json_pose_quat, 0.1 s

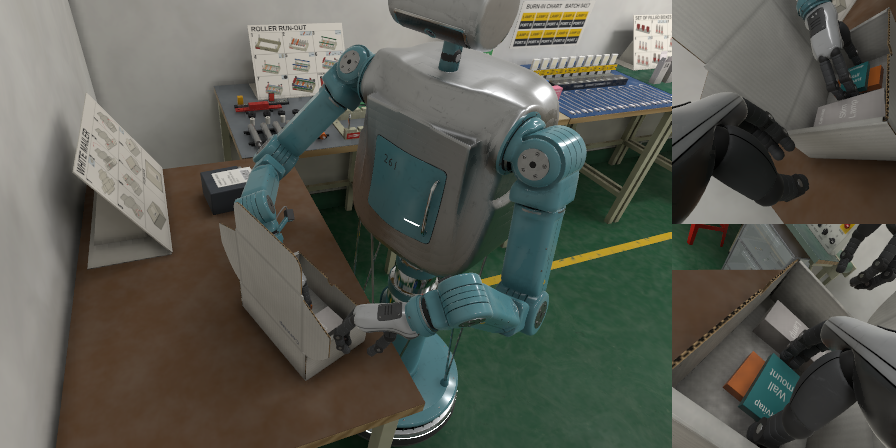R 416 -27 32, 0 0 -100, 1 100 0, 78, tips 15 0 124, 21 93 126, 4 93 125. L 418 189 113, 14 -15 -98, -66 72 -21, 29, tips 15 -25 124, 21 -69 125, 4 -69 125. Base. Camera 789 501 766, -53 -58 -62, -77 64 7
{"right": {"position": [0.416, -0.027, 0.032], "rotation": [0.001, 0.003, 1.000, 0.000], "gripper": 0.078, "thumb": [0.015, 0.000, 0.124], "index": [0.021, 0.093, 0.126], "middle": [0.004, 0.093, 0.125]}, "left": {"position": [0.418, 0.189, 0.113], "rotation": [0.040, -0.360, 0.927, -0.099], "gripper": 0.029, "thumb": [0.015, -0.025, 0.124], "index": [0.021, -0.069, 0.125], "middle": [0.004, -0.069, 0.125]}, "base": [0.000, 0.000, 0.000]}

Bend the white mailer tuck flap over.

{"right": {"position": [0.416, -0.027, 0.033], "rotation": [0.000, 0.003, 1.000, 0.001], "middle": [0.004, 0.094, 0.125]}, "left": {"position": [0.418, 0.189, 0.114], "thumb": [0.015, -0.024, 0.124]}}
